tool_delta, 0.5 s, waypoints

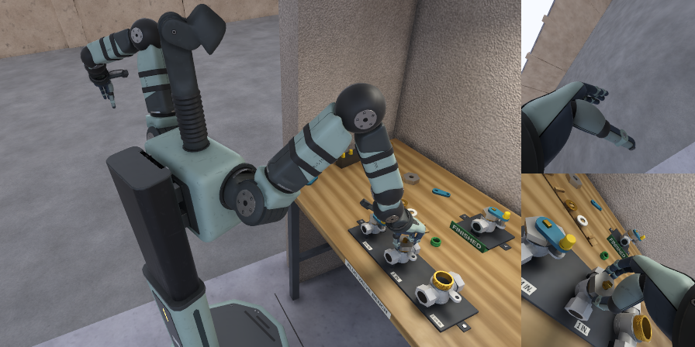R 353 730 654, 0 100 0, 93 0 36, 36, tips 10 14 104, 20 63 105, 5 63 105, -9 36 47. L -599 490 1213, -2 100 2, 41 3 -91, 81, tips 13 10 103, 18 -89 104, 3 -89 105, -11 -90 102. Base. Camera 810, -4 58 81, 100 7 0

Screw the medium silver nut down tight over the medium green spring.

R500498498500499603485t510539485i497480494m500480493r500501500 L500499501500500500500 B500500500
